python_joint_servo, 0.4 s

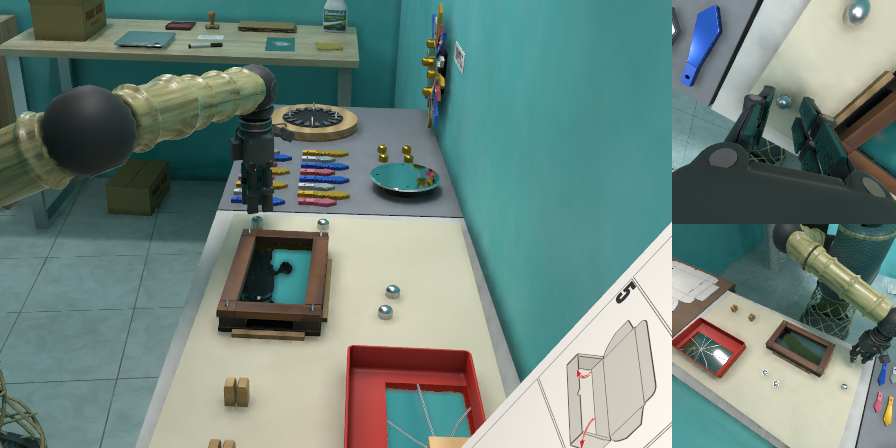R joints 116 3 74 84 -63 -80 -125, 701 232 73, 1 0 -100, 35 -94 0, 35. Torso joints 407. Base. Camera 866 -1093 694, 0 89 -45, 100 2 3
arm.servo_j([2.018, 0.060, 1.298, 1.473, -1.102, -1.396, -2.187])
arm.gripper.move(0.035)
torso.move(0.407)
base.move(0.000, 0.000, 0.000)

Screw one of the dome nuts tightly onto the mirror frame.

arm.servo_j([1.985, 0.060, 1.281, 1.489, -1.135, -1.364, -2.186])
